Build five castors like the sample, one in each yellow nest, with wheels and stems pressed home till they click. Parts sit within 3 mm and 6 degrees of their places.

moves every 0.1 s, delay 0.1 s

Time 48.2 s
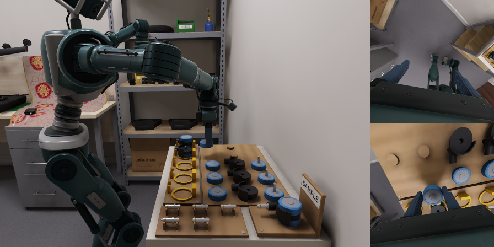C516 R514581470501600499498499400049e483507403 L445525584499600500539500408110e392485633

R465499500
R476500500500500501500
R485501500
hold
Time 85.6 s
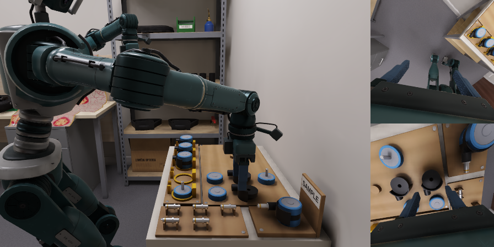C516 R536586404500600500500500400063e481511355 L441525533499600500540500408110e387486582

R511500500
R504500500
R501500500
hold
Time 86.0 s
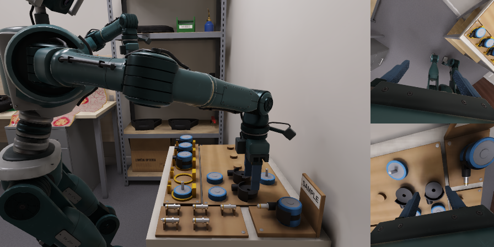C516 R542585404500600500501500400063e484512359 L441525533499600500539500408110e387486582

hold
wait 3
R500504500500501500500
R500509499
R500514499500501500500
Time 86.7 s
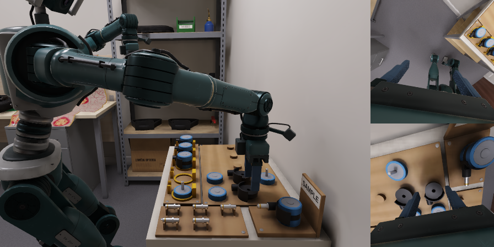C516 R542586404500600500500500400063e484512359 L441525533499600500539500408110e387486582

R500516498500501500500
R500512499500501500500
R500507499500501500478
R499504500
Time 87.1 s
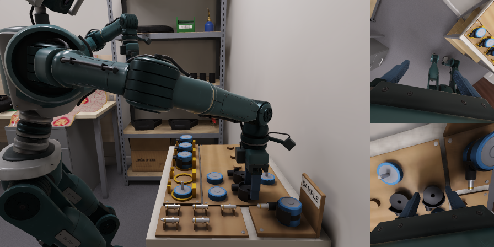C516 R542592403500600500498500400063e484514360 L441525533499600500539500408110e387486582

hold
hold
hold
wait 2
R501494500500500500490
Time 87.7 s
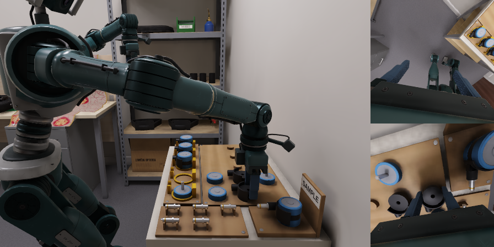C516 R542593403500600500498500400048e484514360 L441525533499600500539500408110e387486582

R500486500
R495474500
R487467500
R471474500
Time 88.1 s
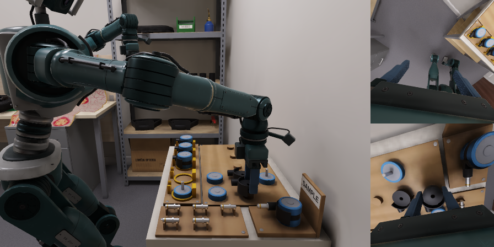C516 R541587404500600500498500400048e483512358 L441525533499600500539500408110e387486582

R456487500
R449496499
R449499500
R449501500
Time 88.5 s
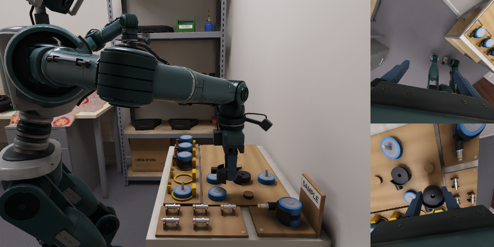C516 R525579404501600499498499400048e475509348 L441525533499600500539500408110e387486582

R451501500e482495483
R458500500
R466500500500500501500
R477501500
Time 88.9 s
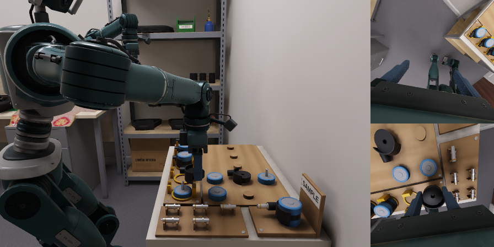C516 R505579404502600500498500400048e466508340 L441525533499600500539500408110e387486582

R486500500
R494500500
hold
hold
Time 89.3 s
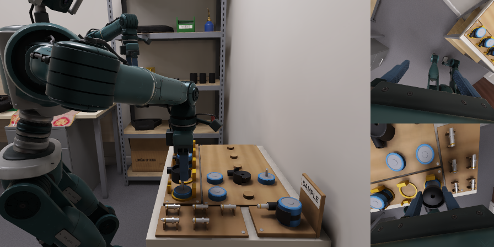C516 R498579404501600499498499400048e464508339 L441525533499600500539500408110e387486582

hold
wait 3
R500507500
R500513500500499500500
R500518500
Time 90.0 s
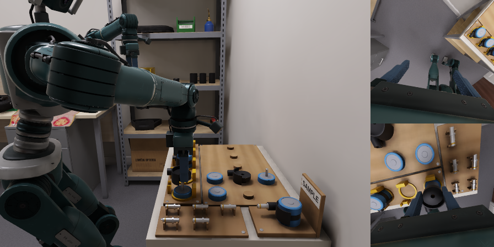C516 R498582404501600499498499400048e464508339 L441525533499600500539500408110e387486582

R500520500
R500518500
R500513500
R500506500
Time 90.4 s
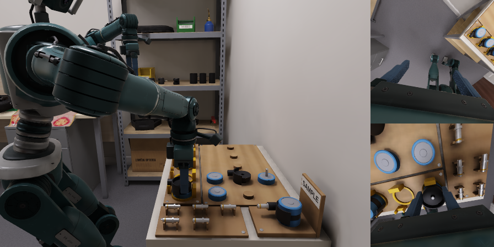C516 R498589405501600499499499400048e466510340 L441525533499600500539500408110e387486582

hold
hold
R500502500500500500510
R500502500500500500506
hold
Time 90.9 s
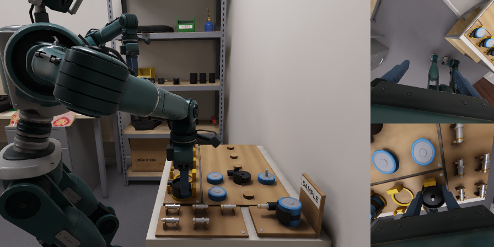C516 R498590404501600499499499400052e466510340 L441525533499600500539500408110e387486582

R500499500
R501496500500500500510
R502492500
R509489500
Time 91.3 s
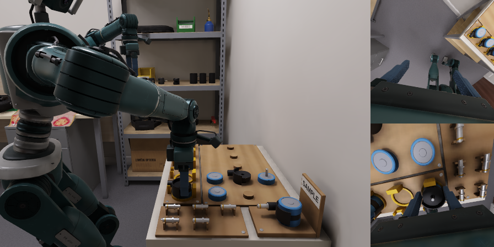C516 R498590404501600499499499400054e466510340 L441525533499600500539500408110e387486582

R521489500
R532495500
R538503500
R537508499500501500500
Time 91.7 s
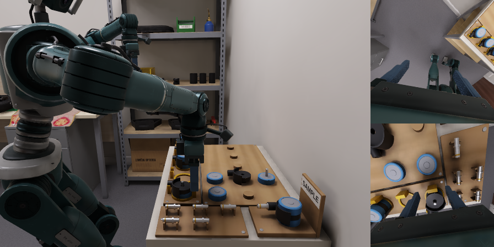C516 R506586404500600499499499400064e468510342 L441525533499600500539500408110e387486582

R531508500
R523506500
R514503500
R507502500
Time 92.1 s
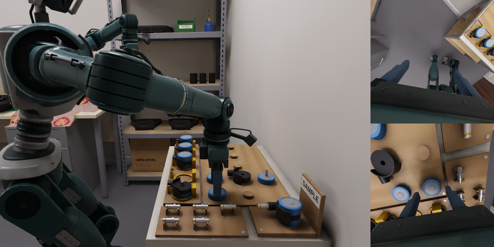C516 R519589404500600500498500400064e474511347 L441525533499600500539500408110e387486582

R503501500
hold
hold
hold
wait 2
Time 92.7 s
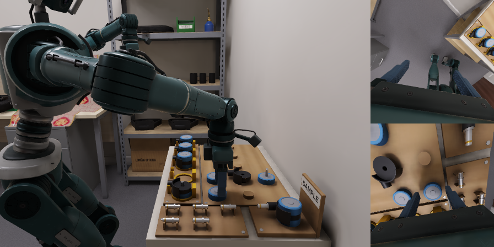C516 R521589404500600500498500400064e475512348 L441525533499600500539500408110e387486582

hold
R500505500
R500510500
R499511500
R499509500500500500473
R500505500
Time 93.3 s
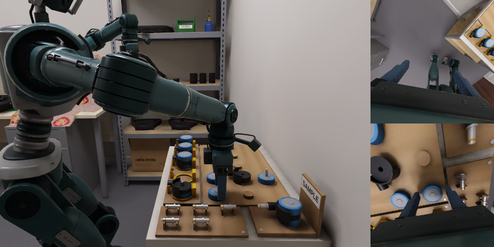C516 R521593404500600500498500400064e475513349 L441525533499600500539500408110e387486582

R500503500
hold
R500501500
hold
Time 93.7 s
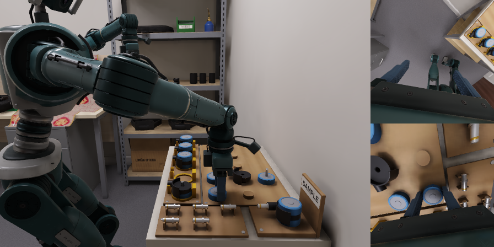C516 R521594404500600499498499400049e476513349 L441525533499600500539500408110e387486582

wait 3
R500494500
R499486500
R494474501
R486466501
R471474500
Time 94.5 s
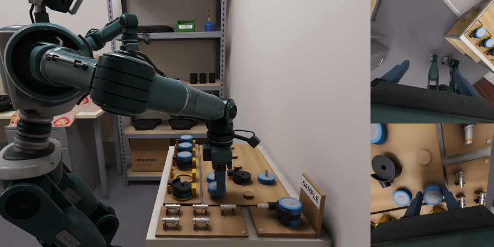C516 R520588404500600500498500400049e474511347 L441525533499600500539500408110e387486582

R458488499
R458496499
R465499500
R476500500
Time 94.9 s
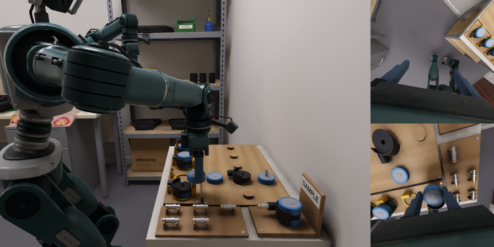C516 R503581404501600499498499400049e465509340 L441525533499600500539500408110e387486582

R485501500
hold
hold
R500500500
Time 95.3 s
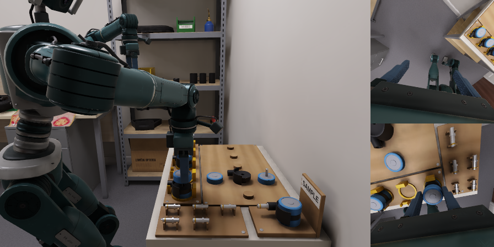C516 R498581404501600499498499400049e464509339 L441525533499600500539500408110e387486582

hold
hold
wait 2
R500505500
R500510500
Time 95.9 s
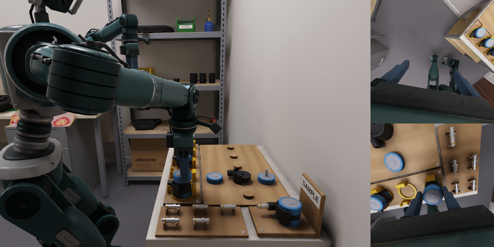C516 R498582404501600499498499400049e464509339 L441525533499600500539500408110e387486582

R499511500
R499510500
R500506500
hold
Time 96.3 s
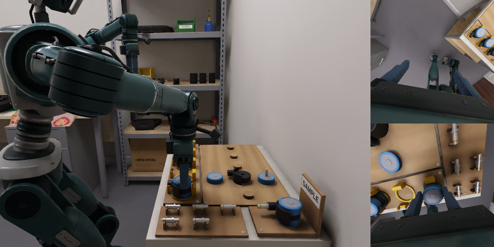C516 R498585404500600499498499400049e465510339 L441525533499600500539500408110e387486582

hold
R500506500
R500511500e503500502
R500514500e505499504
R500515500e503502503
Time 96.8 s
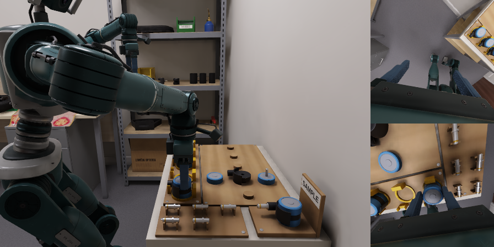C516 R498586404501600499498499400049e465509340 L440525533499600500539500408110e387486582

Re502503502
hold
R500508499
R500502499
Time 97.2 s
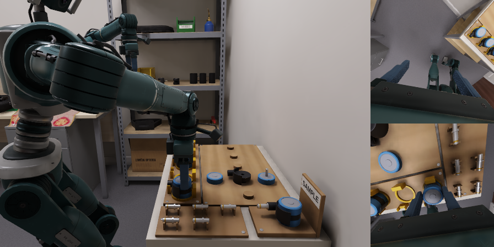C516 R498586404501600499498499400049e465509340 L440525533499600500539500408110e387486582

R500498500
R500496500
R500495500
hold
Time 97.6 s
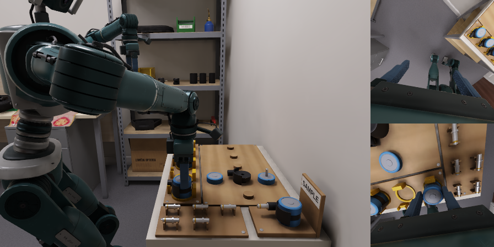C516 R498585404500600499498499400049e465509339 L441525533499600500540500408110e387486582

hold
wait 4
R500503500
R500506500500500500510
R500504500500500500506
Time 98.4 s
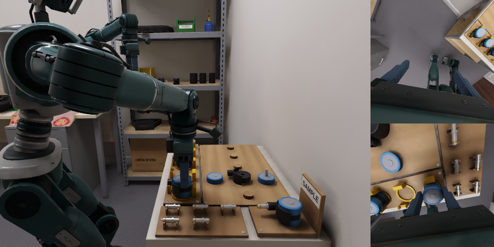C516 R498585404501600499498499400049e465509339 L441525533499600500539500408110e387486582

hold
hold
R500500500500500500509
R502495501
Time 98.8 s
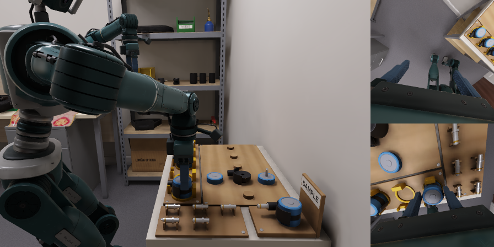C516 R498586404501600499498499400055e465509339 L441525533499600500539500408110e387486582

R507490503
R521490507
R534493511
R544497515
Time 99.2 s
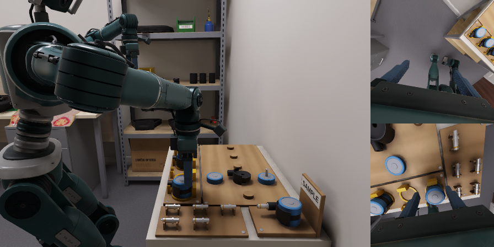C516 R502582406501600499498499400064e467509341 L441525533499600500539500408110e387486582

R548500517500500499500
R549502517
R549502516e525501532
R550502517500500499500e525500536
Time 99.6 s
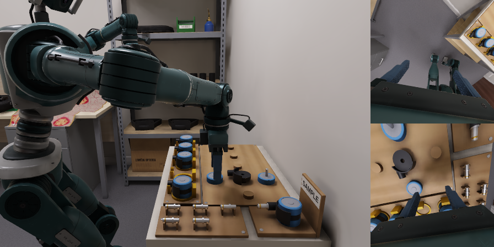C516 R522582412501600499498499400064e478510352 L441525533499600500539500408110e387486582

R550501517500500498500
R549502516
R547502515500500498500
R540502513
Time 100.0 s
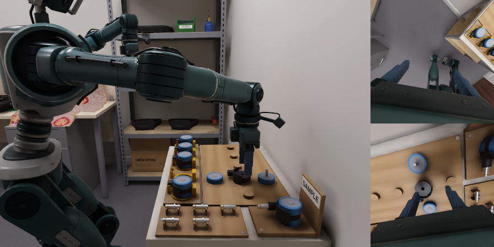C516 R546582420501600500498500400064e491512372 L441525533499600500539500408110e387486582

R532501510
R522501507
R513501504
R506501501
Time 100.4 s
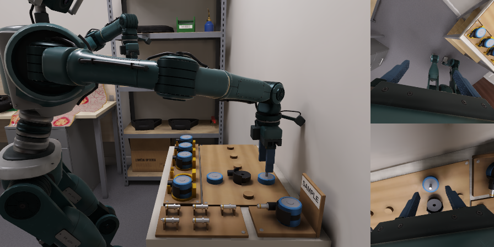C516 R558583423502600500498500400064e494514383 L441525533499600500539500408110e387486582

R502500500
hold
hold
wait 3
R500506500
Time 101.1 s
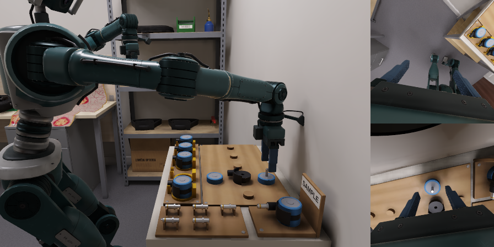C516 R559583424502600500498500400064e495514384 L441525533499600500539500408110e387486582

R500512500
R499519500
R499521500
R499517500
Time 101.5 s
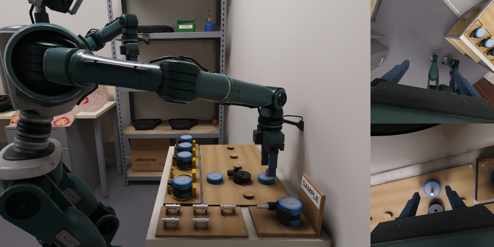C516 R559589424502600500498500400064e495517386 L441525533499600500539500408110e387486582

R500510500500500500479
R499506500
hold
R500501500
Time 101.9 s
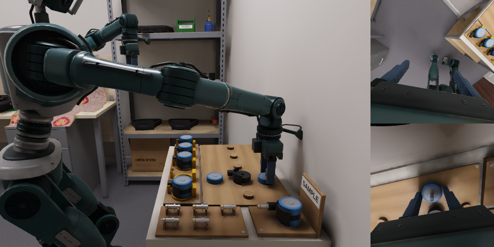C516 R559593424502600500498500400050e495519387 L441525533499600500539500408110e387486582

hold
hold
R500494500500500500493
R498487500500500500504
R488477500
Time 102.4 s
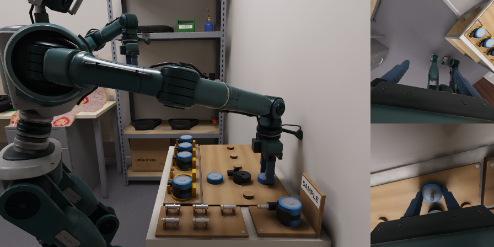C516 R559592424502600500498500400048e495518386 L441525533499600500539500408110e387486582

R475473500
R461481501
R451494501501500502500
R446500501
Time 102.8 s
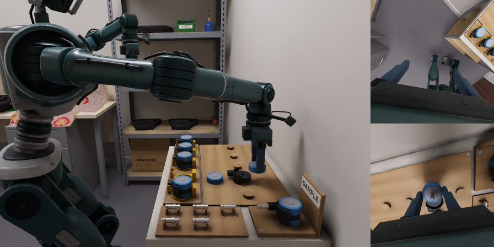C516 R549583424503600499498499400048e492513375 L441525533499600500539500408110e387486582

R445500501500500502500e488494473
R446500501e488494476
R446501501e489497480
R447502501500500502500
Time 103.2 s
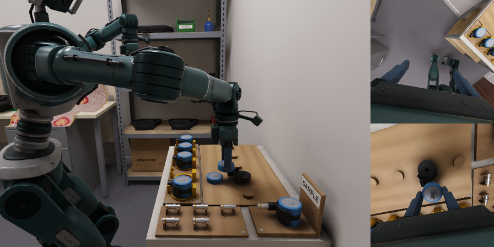C516 R526583425502600500498500400048e486511362 L441525533499600500539500408110e387486582

R449500501
R456500501
R464501500499500501500
R476501500
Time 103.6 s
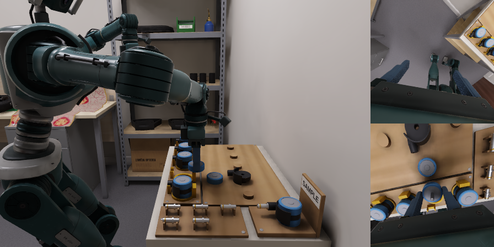C516 R505583426501600500498500400048e481511356 L441525533499600500539500408110e387486582

R486500500500500501500
R493500500
hold
hold
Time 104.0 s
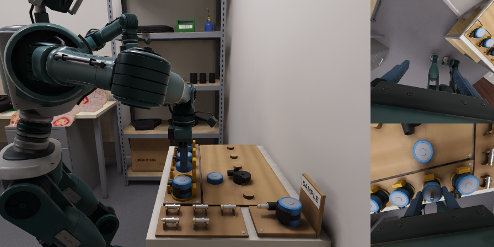C516 R497583426500600499498499400048e481511354 L441525533499600500539500408110e387486582

hold
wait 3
R500506500
R500512501
R500517501
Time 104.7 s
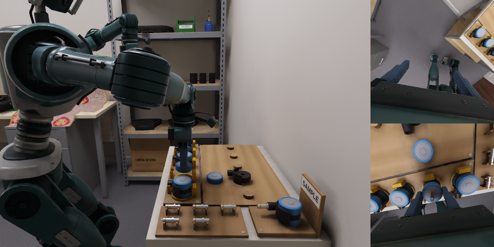C516 R497584426500600499498499400048e481511355 L441525533499600500539500408110e387486582

R500517500500500499500
R500514499
R501510500
R500506500
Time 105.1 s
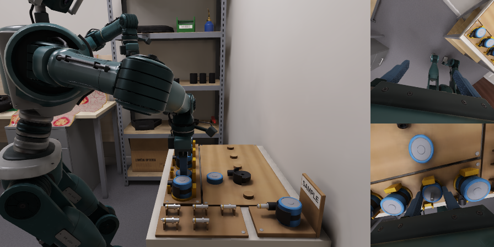C516 R497591426501600499498499400048e481514356 L441525533499600500539500408110e387486582

hold
hold
R500501500500500500510
R500501500500500500507
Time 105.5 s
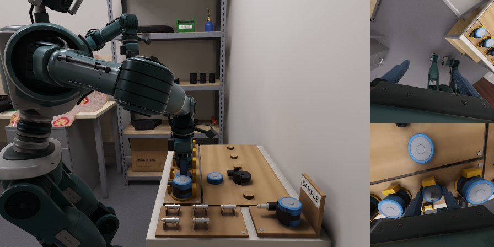C516 R497592427501600499498499400048e481514356 L441525533499600500539500408110e387486582

hold
hold
R501496500500500500508
R503489500
R514485500
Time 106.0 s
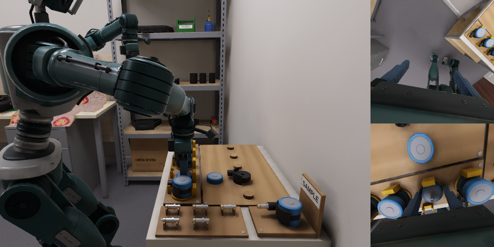C516 R497592427501600499498499400060e481514356 L441525533499600500539500408110e387486582

R530485500
R545488501e508492511
R553495501
R556499500
